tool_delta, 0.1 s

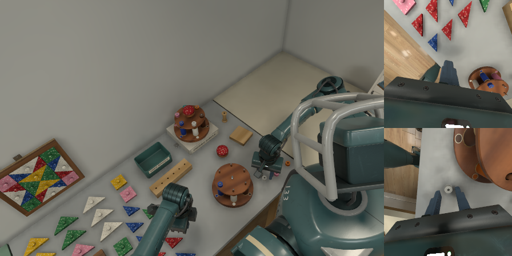R 174 1053 597, 0 100 0, -94 0 35, 34. L -132 929 358, -1 100 -1, 20 1 98, 0. Base. Camera 1089, -9 77 64, 99 12 0

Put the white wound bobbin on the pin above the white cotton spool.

R499500506 L500500500500500500501 B500500500
